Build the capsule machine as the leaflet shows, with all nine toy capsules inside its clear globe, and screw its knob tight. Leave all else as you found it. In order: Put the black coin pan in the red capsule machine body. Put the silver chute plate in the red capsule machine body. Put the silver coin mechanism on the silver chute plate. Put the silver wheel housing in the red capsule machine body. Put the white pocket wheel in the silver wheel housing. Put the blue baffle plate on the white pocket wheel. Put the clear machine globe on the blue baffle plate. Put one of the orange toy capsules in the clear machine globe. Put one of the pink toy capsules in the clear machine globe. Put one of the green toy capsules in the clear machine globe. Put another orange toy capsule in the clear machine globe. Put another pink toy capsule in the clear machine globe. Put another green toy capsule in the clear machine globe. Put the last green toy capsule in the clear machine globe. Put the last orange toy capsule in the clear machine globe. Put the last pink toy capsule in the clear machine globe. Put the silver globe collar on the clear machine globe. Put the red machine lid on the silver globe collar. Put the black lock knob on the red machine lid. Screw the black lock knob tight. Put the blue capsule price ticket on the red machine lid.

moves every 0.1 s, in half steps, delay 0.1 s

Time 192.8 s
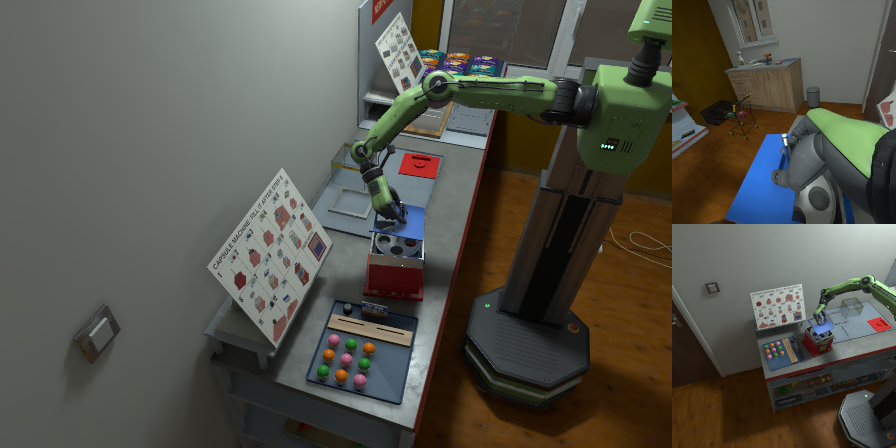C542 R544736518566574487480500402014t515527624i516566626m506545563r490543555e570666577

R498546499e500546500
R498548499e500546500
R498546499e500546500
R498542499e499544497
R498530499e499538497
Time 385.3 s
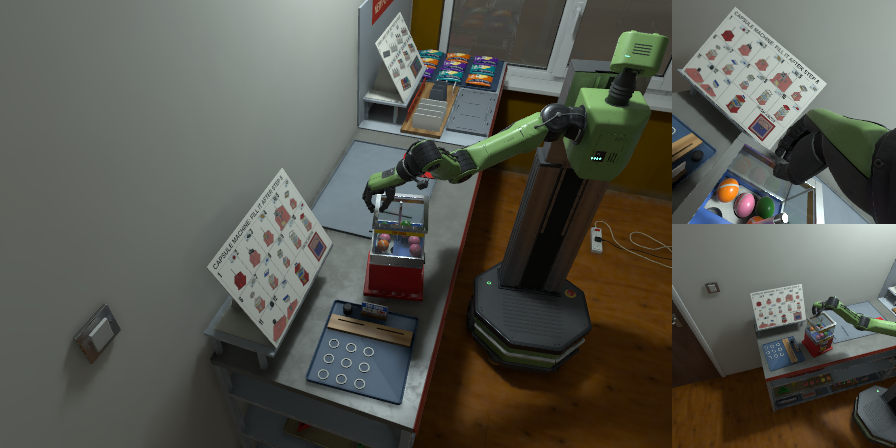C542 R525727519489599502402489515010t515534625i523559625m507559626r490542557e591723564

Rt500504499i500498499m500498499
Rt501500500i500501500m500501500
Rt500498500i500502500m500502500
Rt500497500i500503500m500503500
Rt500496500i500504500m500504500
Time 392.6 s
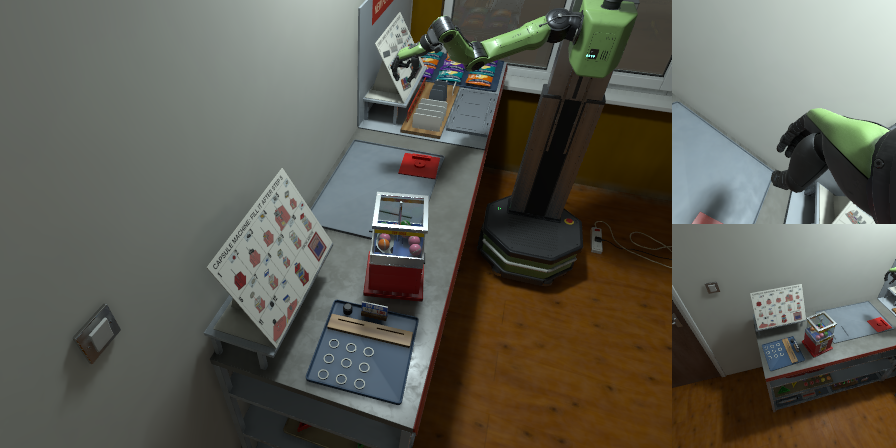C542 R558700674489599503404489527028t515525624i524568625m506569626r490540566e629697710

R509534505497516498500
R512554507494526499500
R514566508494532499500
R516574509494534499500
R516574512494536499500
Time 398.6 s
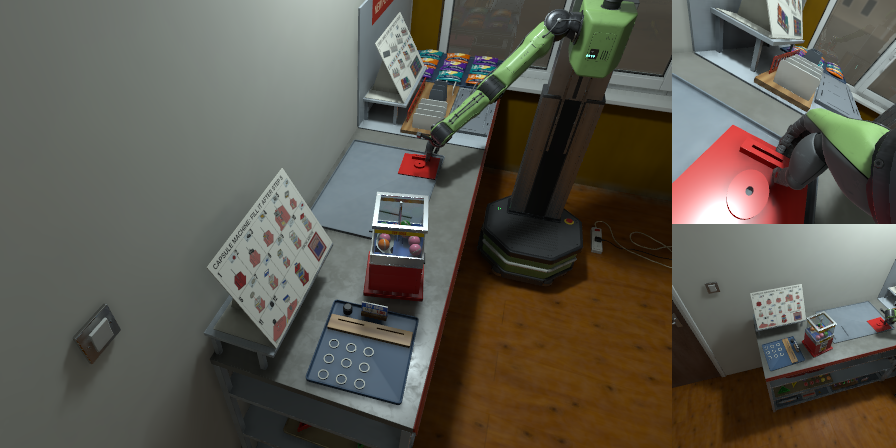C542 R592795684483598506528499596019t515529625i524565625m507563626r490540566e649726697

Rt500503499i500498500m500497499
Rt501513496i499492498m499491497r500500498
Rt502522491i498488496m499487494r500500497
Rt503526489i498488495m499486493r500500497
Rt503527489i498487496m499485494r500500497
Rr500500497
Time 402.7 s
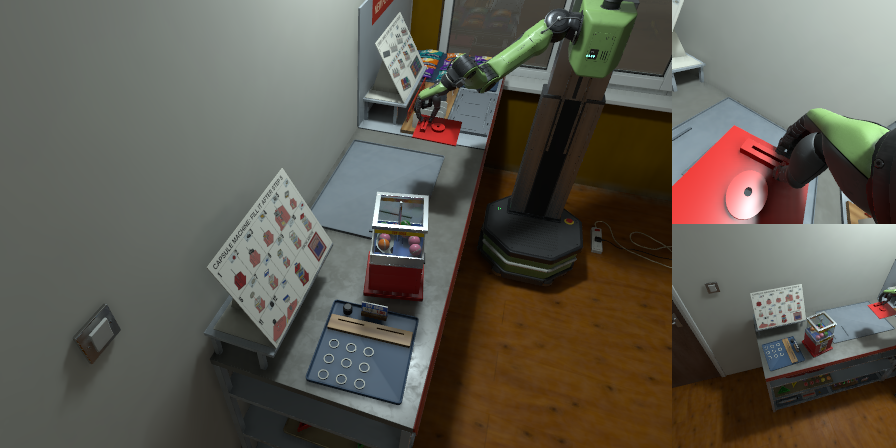C542 R577722639496598483402499522014t515531624i524560625m506560625r490543556e640710694

R500424418488472498500
R501426420484480496500
R502434428482488495500
R503446437482492495500
R502458451484496496500
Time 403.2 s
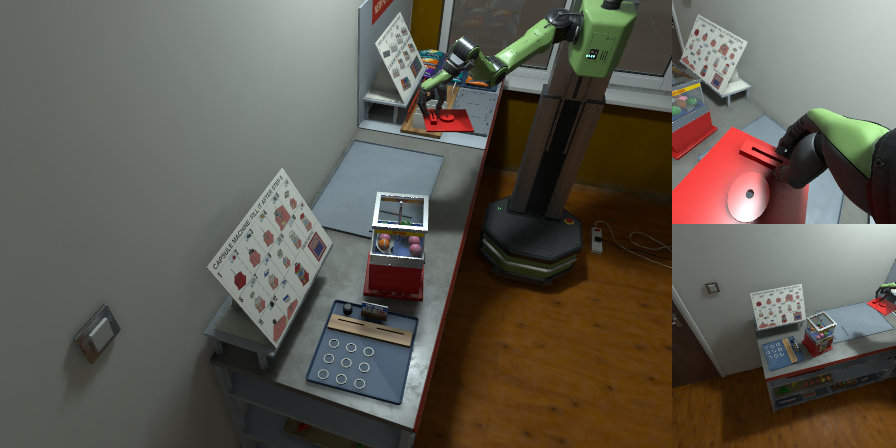C542 R577704619503596472400504502014t513531624i524560625m506560625r490543556e642695680

R502468464488500498500
hold
R501492494
Rt504528488
R501496498498500499500
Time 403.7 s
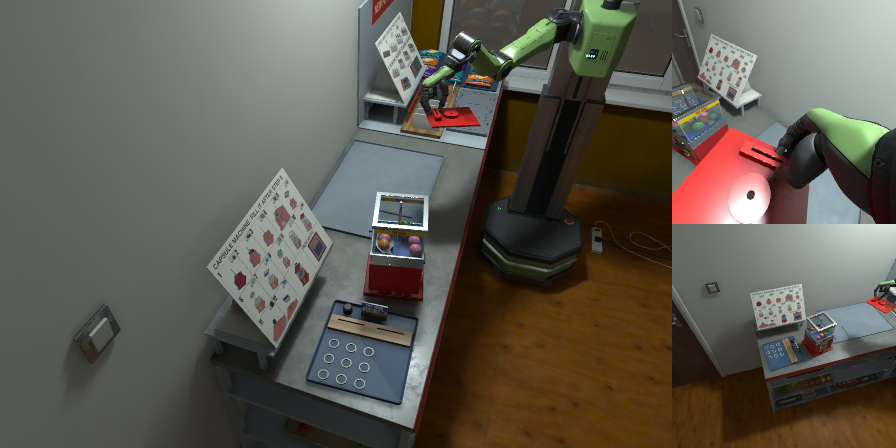C542 R577699613505594465400505500014t513531624i524560625m506561625r490543556e643692677

B501500500
B506500500
B514500500
B524500499
R498500495501500498500 B532500499
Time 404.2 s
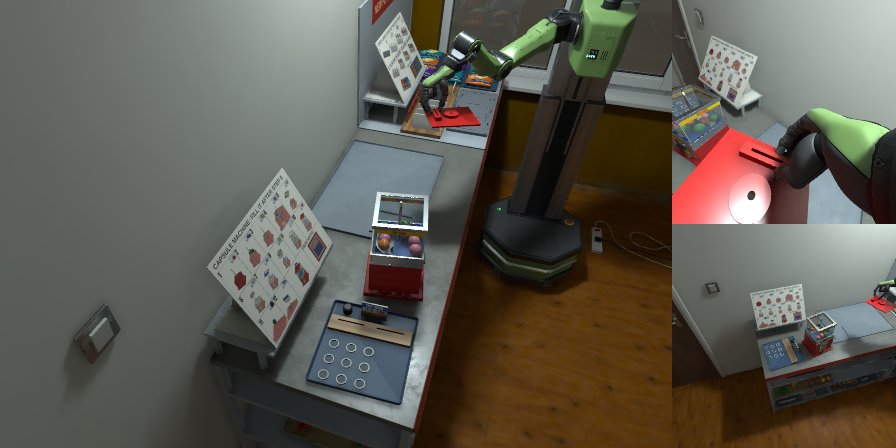C542 R576699610505593465400505501014t513531624i524560625m506561625r490543556e642691672

B540500499
B547500500
Rt505529488 B553500499
B559500499
B564500499
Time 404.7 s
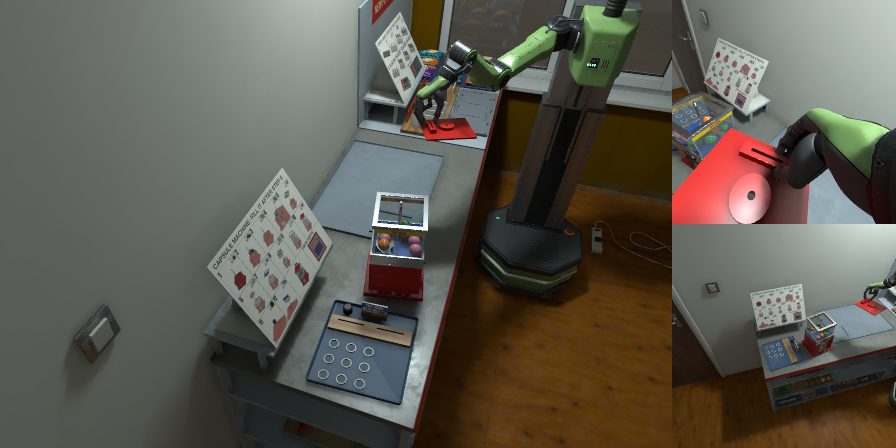C542 R568699588505594465400505501014t513531624i524560625m506560625r490543556e633691649

B568500499
B571500498
B573500498
B574500499
B573500499
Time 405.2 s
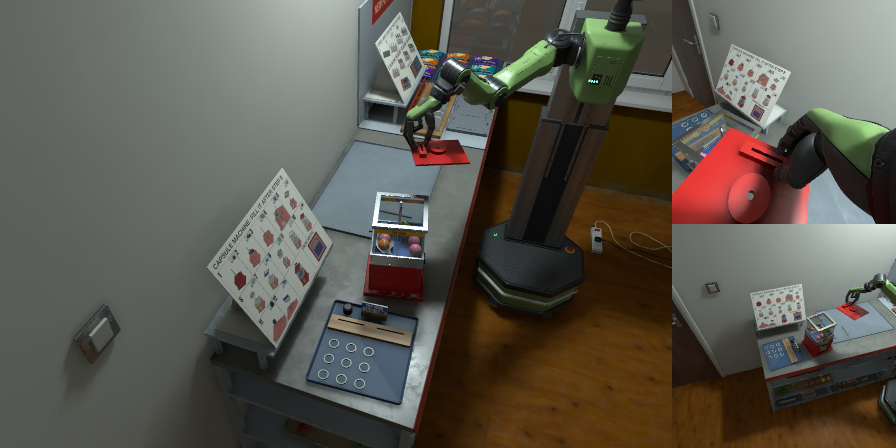C542 R556699554505594465400505501014t513531624i524560625m506560625r490543556e621691614

Rt506529488i498489496 B571500499
B569500498
B566500499
B562500499
B556500499
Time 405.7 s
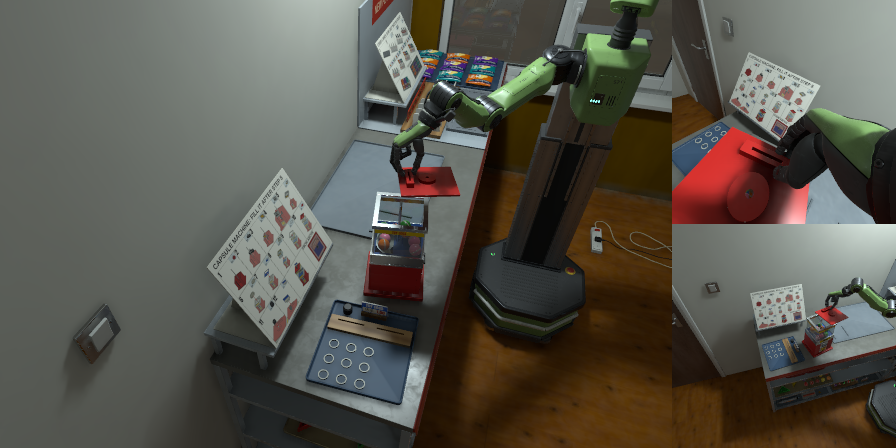C542 R543700520505594465400505502014t514531624i524560625m506560625r490543556e609691581

B550500499
R503494502 B543500499
R503494502498500499500 B536500499
R503494502 B527500499
B519500500
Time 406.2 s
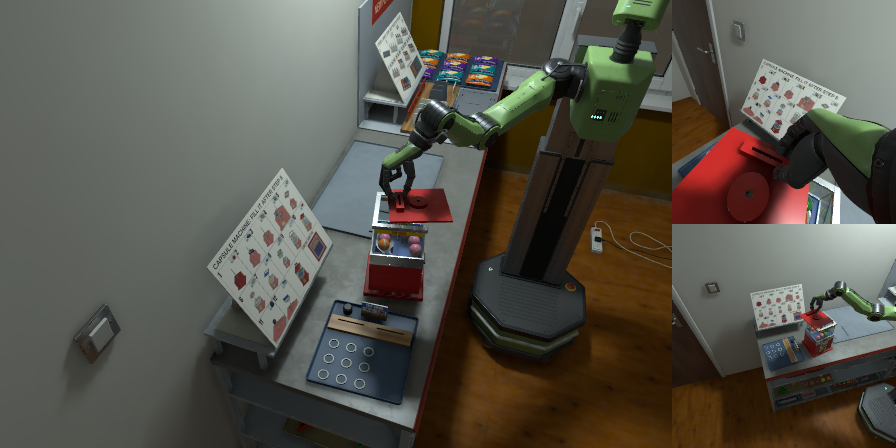C542 R535700499505594465400506502014t514531624i524560625m506560625r490543556e602691561

B510500500
hold
hold
hold
hold
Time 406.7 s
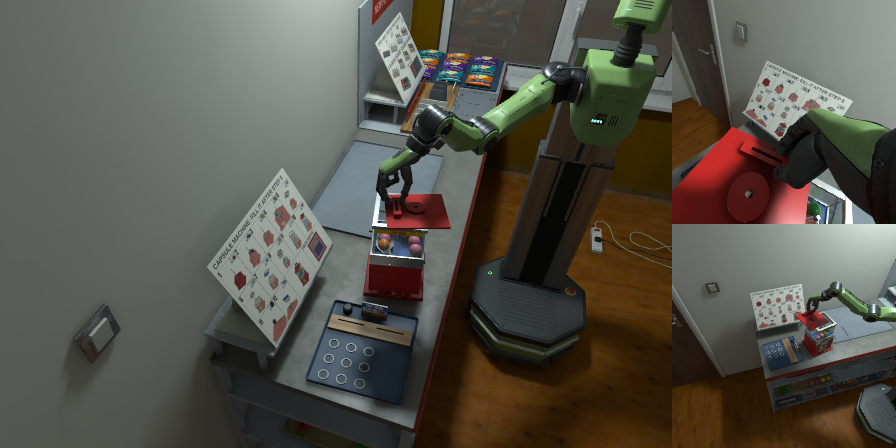C542 R534699496504594465400506502014t514531624i524560625m506560625r490543556e601691559

hold
hold
hold
hold
R502502501
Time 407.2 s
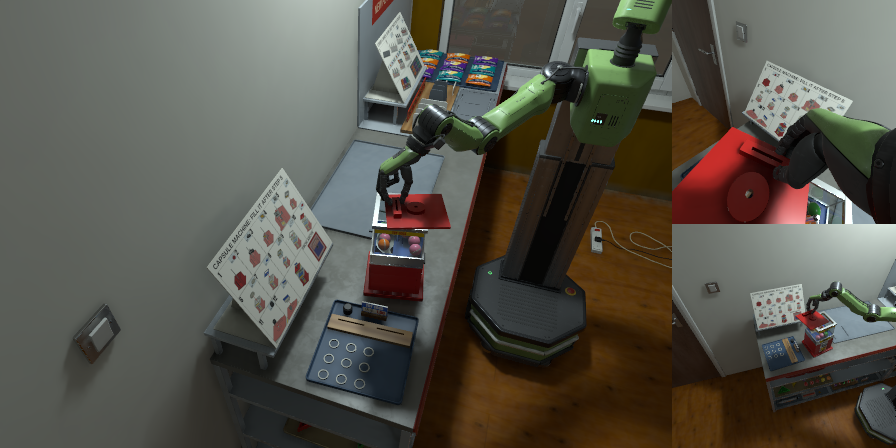C542 R534699496504594465400506502014t514531624i524560625m506560625r490543556e601691558

R502516501e500518500
R500532500e500534500
R500540500e500542500
R500534500m500489496e500534500
R502520501
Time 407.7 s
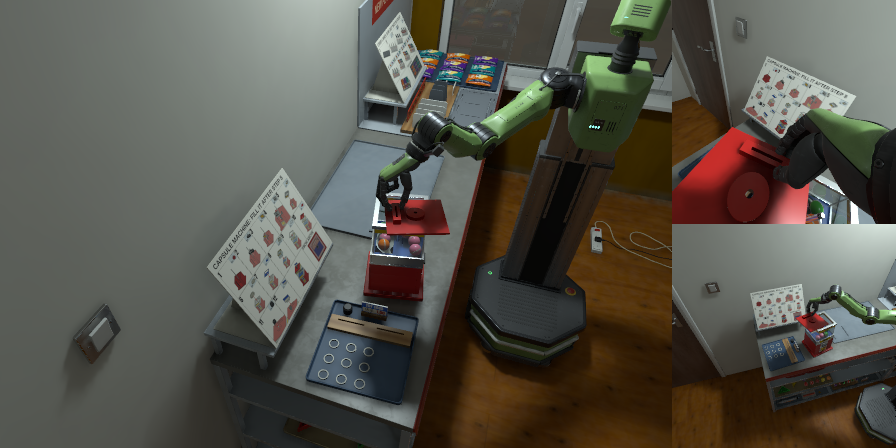C542 R534707496504594465400506502014t514531624i524560625m506560625r490543556e601700558

hold
hold
hold
hold
R496488523503502499500
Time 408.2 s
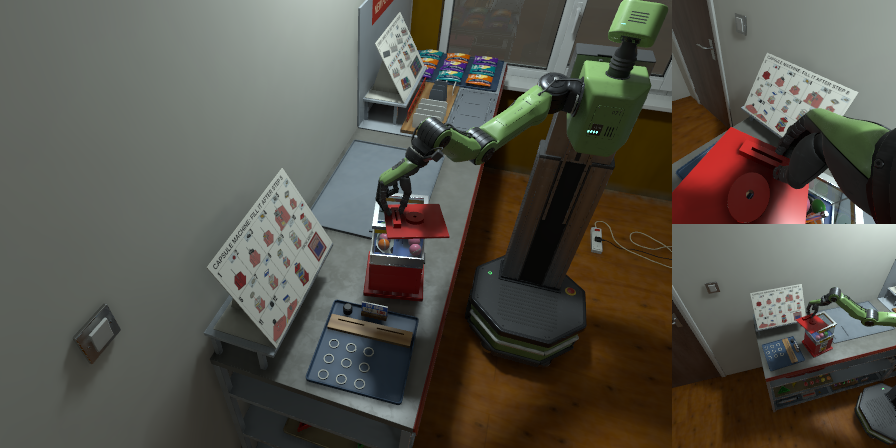C542 R534709496504594465400505502014t514531624i524560625m507560625r490543556e601701559

R491476550504506500500
R486466570507510499500
R486462579507510499500
R488462578509510500500
R492466571507508499500
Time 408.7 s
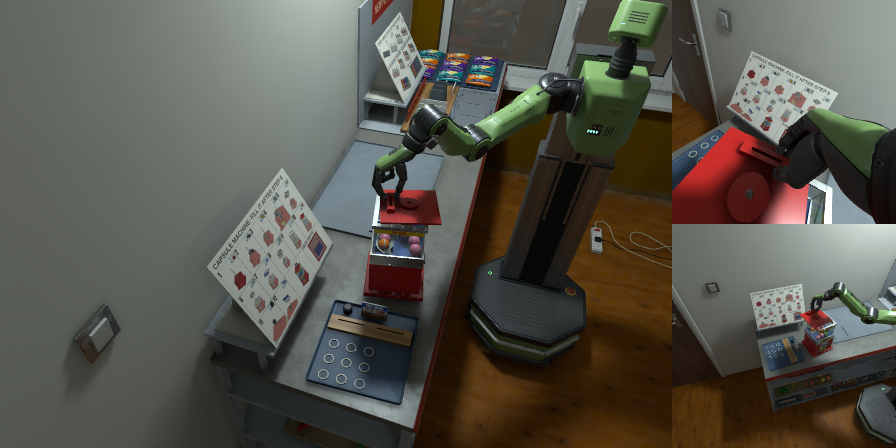C542 R531703511501596471401504509014t515531624i524560625m507560625r490543556e596701566

R497472563507508499500
R500476553505506498500
R501480539505504498500
R500484528503504499500
R503492515
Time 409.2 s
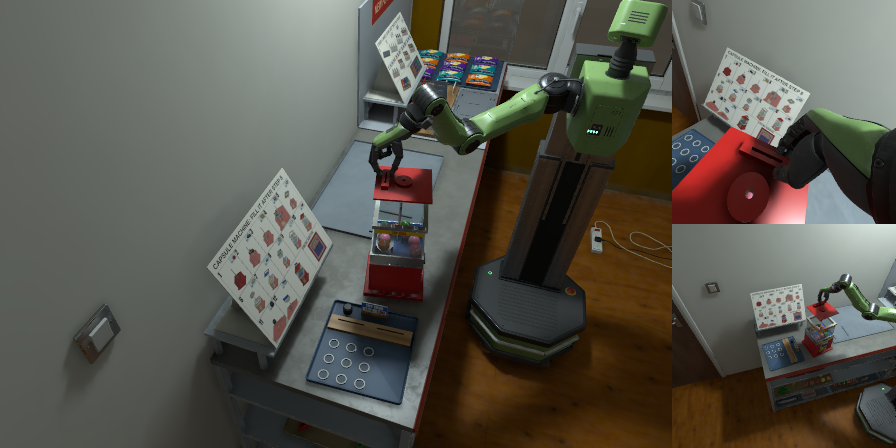C542 R530697525500597476401504515014t515531624i524560625m507560625r490543556e593700571

R502496505
hold
hold
hold
R502506501e500508500
R502522501e500524500
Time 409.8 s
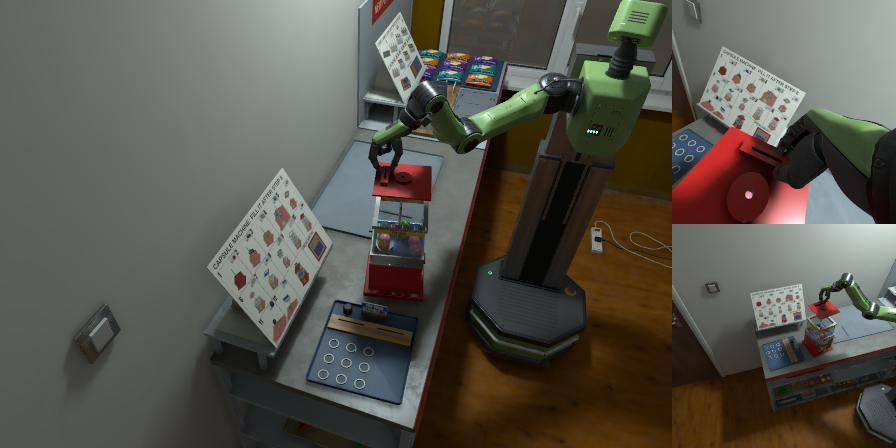C542 R530697526499597477401503516014t515531624i524560625m507560625r490543556e593700572

R502538501e500540500
R500548500t506530487e500548500
R502554501e500552500
R502550501e500550500
R503540499e500544500
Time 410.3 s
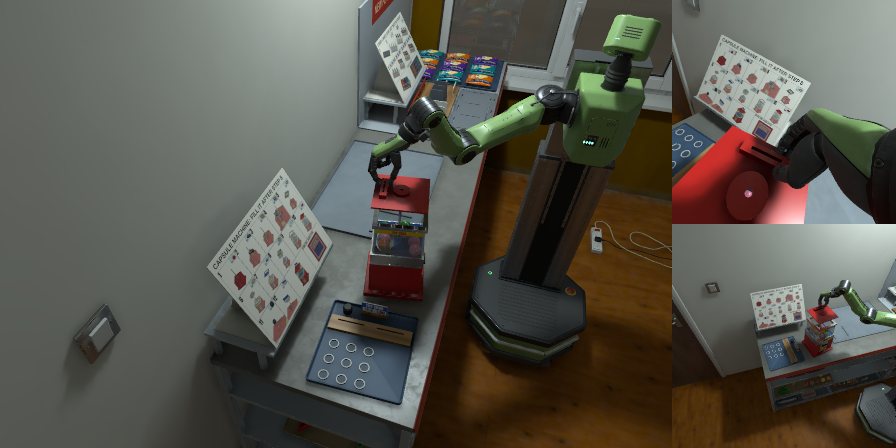C542 R530710527499597478401503517014t516531624i524560625m507560625r490543556e593713572

R502526501e499532497
Re501512498
hold
hold
hold
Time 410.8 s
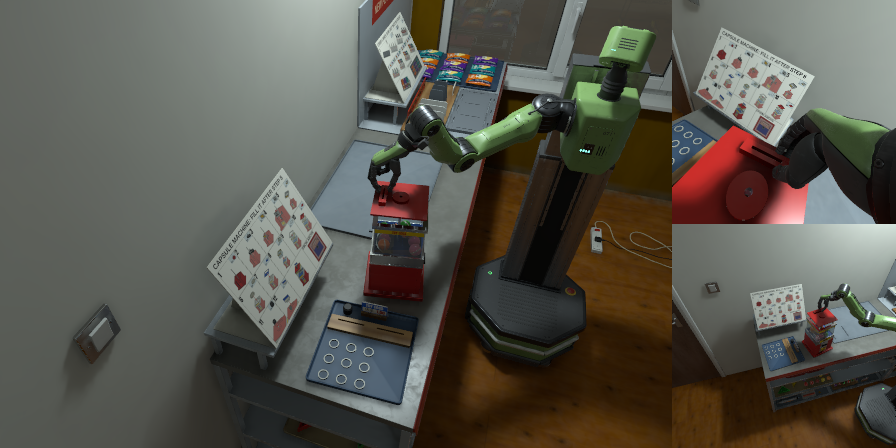C542 R530714527499597477401503516014t516531624i524560625m507560625r490543556e593717572

hold
R501488498500498500500
R503476499500494500500
R503472502498494499500
R503478499498496499500
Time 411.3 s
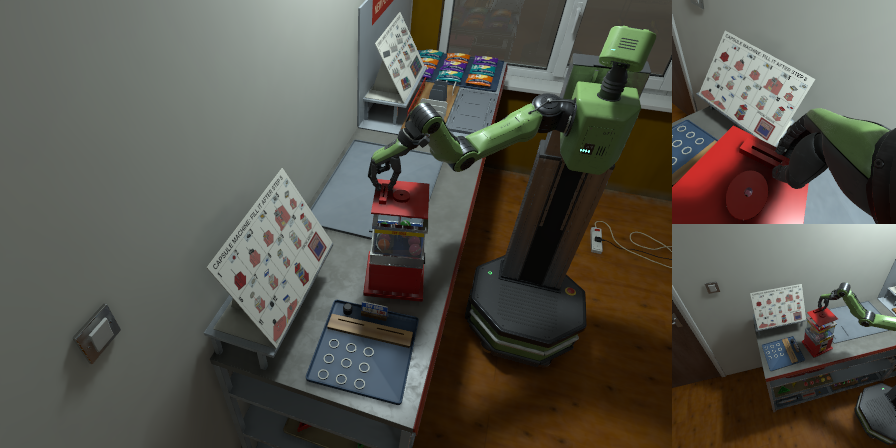C542 R530711527500597477401503513014t516531624i524560625m507560625r490543556e593715571

hold
hold
R500496500500500500500
R502496501
hold
hold
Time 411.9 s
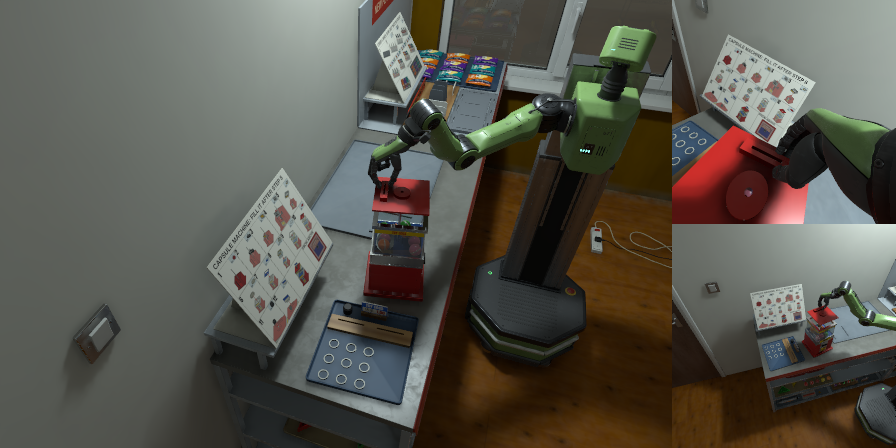C542 R530710527500597477401503512014t516531624i524560625m507560625r490543556e593715571

R500506500e500506500
R500518500e500518500
R502524501t504529487e500526500
R502516501
hold
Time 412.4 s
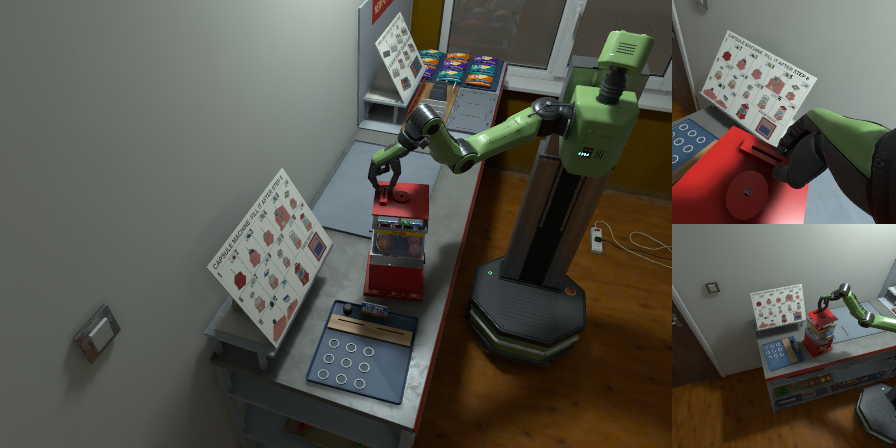C542 R530715527500597477401503512014t515531624i524560625m507560625r490543556e593719571

hold
hold
hold
R501498498
hold
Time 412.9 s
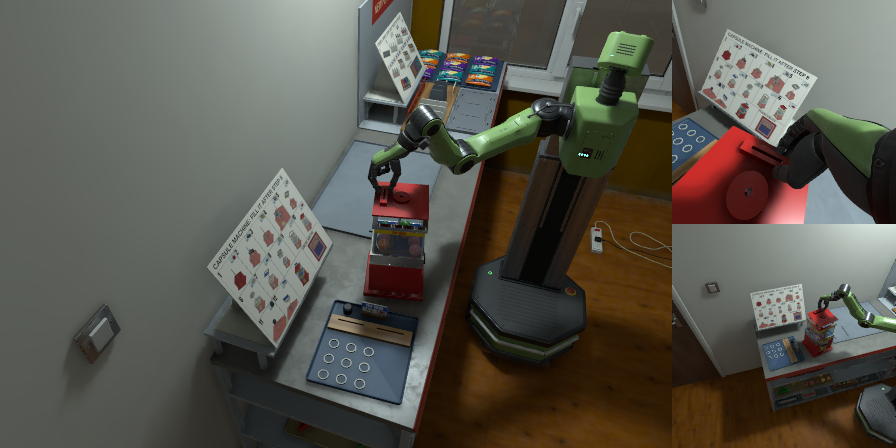C542 R530714527500597477401503513014t515531624i524561625m507560625r490543556e593719571

R502502501
R502504501500500500500
R503502499
R504500497
R500500496
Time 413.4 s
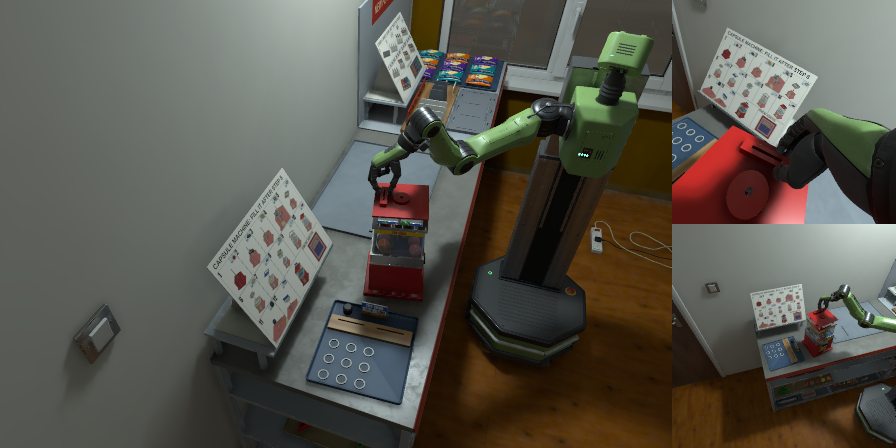C542 R530715527500597477401503513014t516532624i524561625m507561625r490543556e593720571

R499504497
R502504501501500498500
R503506502
R502506501
R502506501500500500500
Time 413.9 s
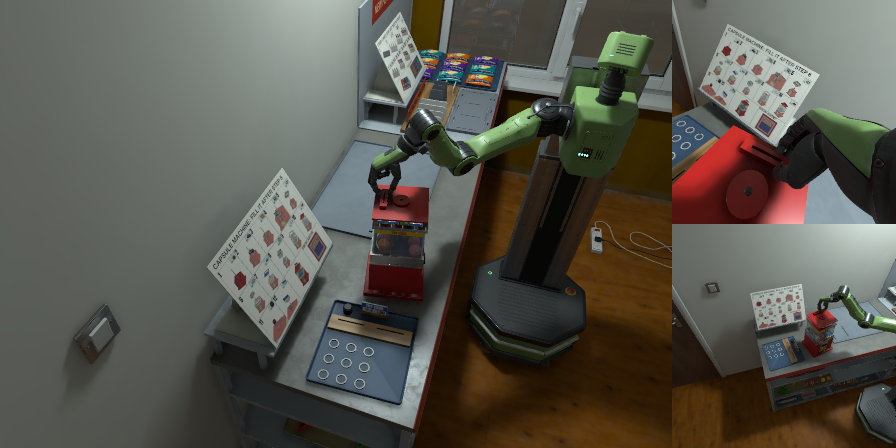C542 R530718526500598479401503513014t516532624i524561625m507560625r490543556e593721571

R501504503
R501500503500500500500
R503498502
R503498499t502529488m499489496
R501500498
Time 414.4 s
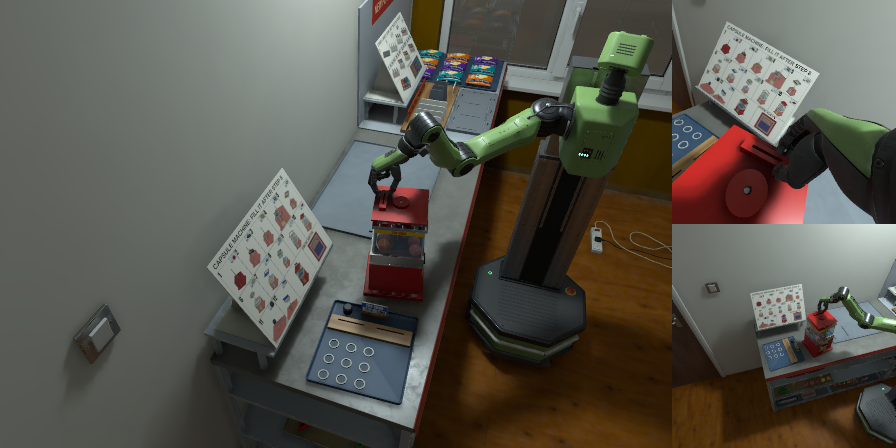C542 R530719527499598479401502513014t516532624i524561625m507560625r490543556e593722572

R499500497
R502500497
hold
R501498498
R500498500
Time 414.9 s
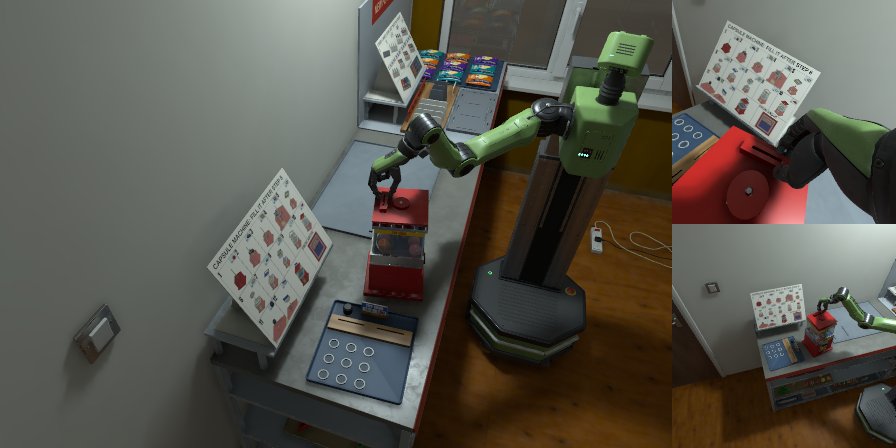C542 R530719526500598479401502513014t515532624i524561625m506561626r490543556e593722572

R502500501
R502502501501500498500
R502504501
R502502501
hold
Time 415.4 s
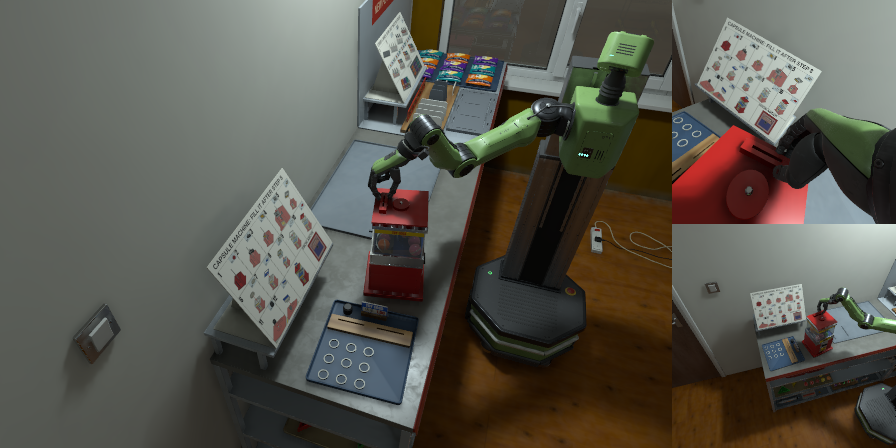C542 R530721526500598480401503513014t515532624i524561625m506561626r490543556e593723572

hold
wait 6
R502500501500498500500
R502502501
R503504499501498498500
R501502498501498498500
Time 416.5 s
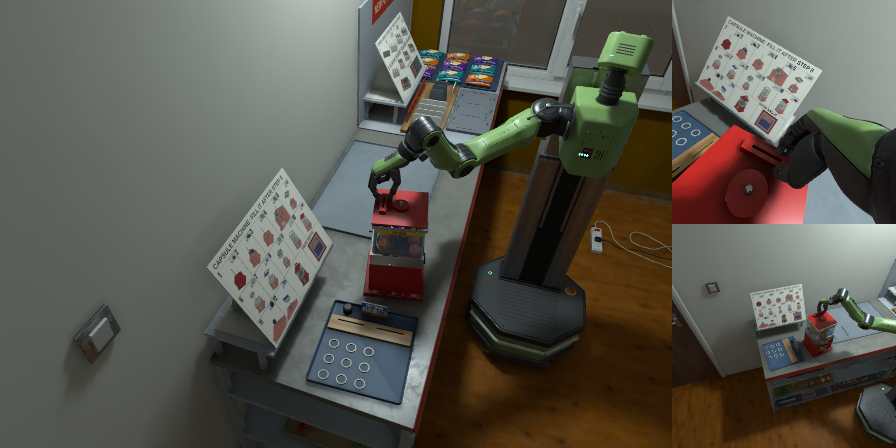C542 R530722526500598481401502513014t515532624i524561625m506561626r490543556e593724572

R501502498
hold
R502502501
hold
hold
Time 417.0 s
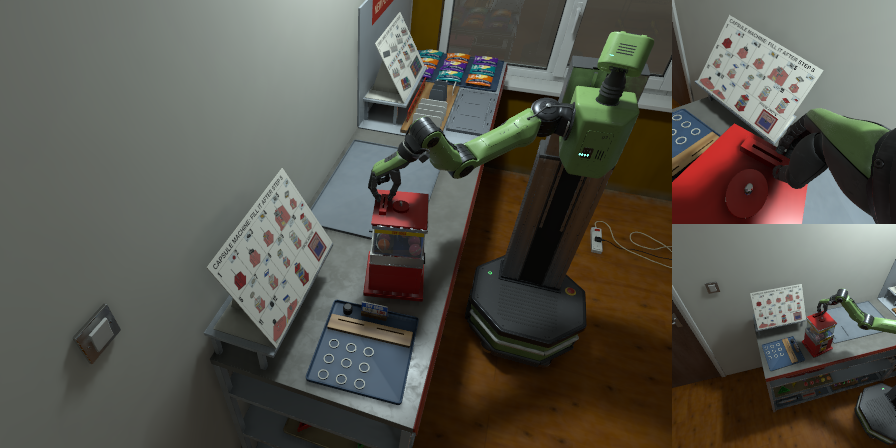C542 R530722527500598482401502512014t515532624i524561625m506561625r490543556e593724572

hold
R500498500
hold
hold
R502498501500500500500
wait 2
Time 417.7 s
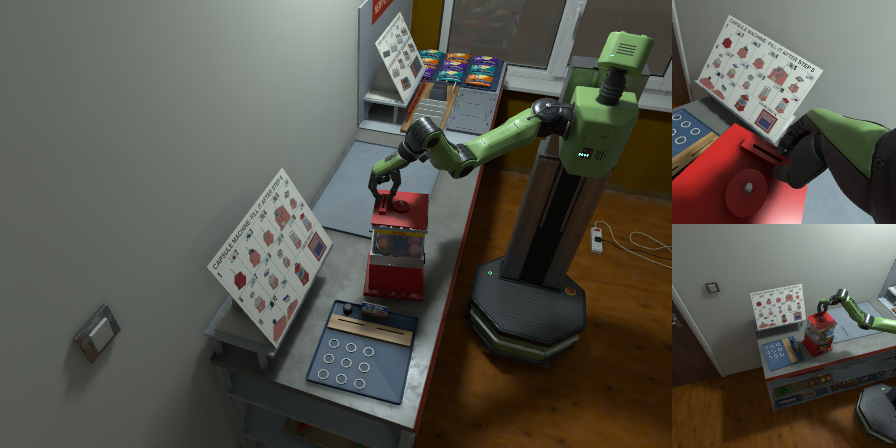C542 R530722527499598482401502512014t516531624i524561625m506560625r490543556e593724572

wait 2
Rt501521492i498492497m500492497
Rt500506498i499498499m500498499
Rt500499500i500501500m500501500
Rt500498500i501502500m500502500
Rt500497500i501503500m500504500
R501500498t500497500i500504500m500505500
Rt500496500i500505500m500506500r500498504
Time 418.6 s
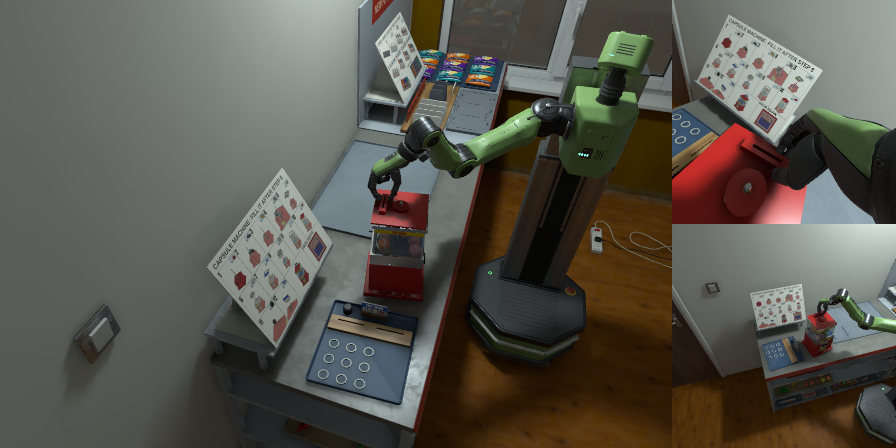C542 R530722527500598482401502512021t516528624i524564625m507564625r490543556e593724572

Rr500499505
R500500500r500499505
Rt499500500r500499505
Rr500499505
hold
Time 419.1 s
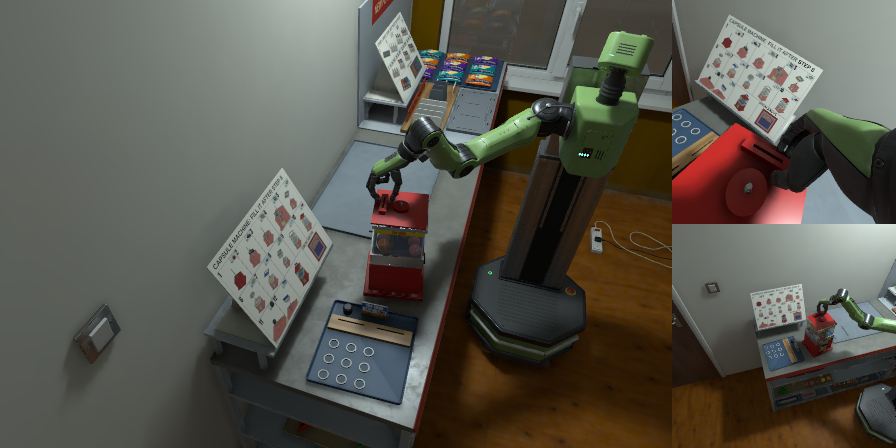C542 R530722527500598482401502512029t515525624i524569625m507568625r490541563e593724572

hold
Rm499501500
hold
R498500499
R498502499
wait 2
